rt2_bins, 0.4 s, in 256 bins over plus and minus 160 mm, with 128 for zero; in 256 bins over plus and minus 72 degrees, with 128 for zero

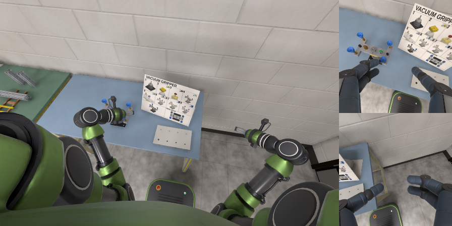R 443 -330 332, 59 -13 -80, -20 -98 1, 44, tips 0 -31 129, 12 30 131, -12 30 131. L 443 331 333, 59 13 -79, 21 -98 0, 70, tips 0 44 146, 12 -43 146, -12 -43 147. Base. Camera 99 12 969, 51 9 -85, 18 -98 0

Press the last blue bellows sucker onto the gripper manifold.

1 128 128 128 128 128 128 167 128 128 128 128 128 128 128 128 128 128 128 128 128 128 128 115 128 128 128 128 128 128 128 128 128 128 128 128
